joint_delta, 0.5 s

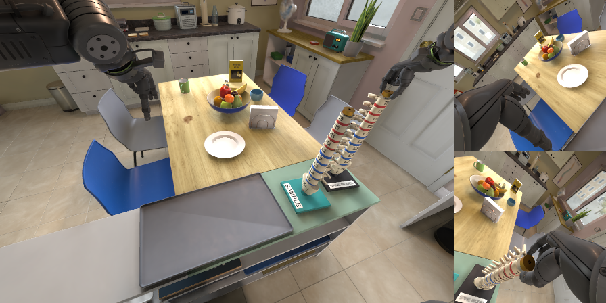R joints 114 67 -97 57 90 -70 1, 577 -566 410, 0 1 -100, 98 -19 0, 17, tips 9 19 104, 15 60 105, 6 38 58, -9 35 52, -18 34 48. L joints 132 35 -115 101 90 -67 65, 555 119 435, 0 0 -100, -100 0 0, 81, tips 13 10 103, 18 -89 104, 3 -90 105, -11 -90 102, -24 -88 86. Torso joints 738. Base. Head -8 44. Camera 135 -13 662, 71 -10 -70, -14 -99 0

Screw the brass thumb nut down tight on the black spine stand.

R500500500500500500500483t494516499i507485498m500500500r500500500l500500500 B500500500 E500500
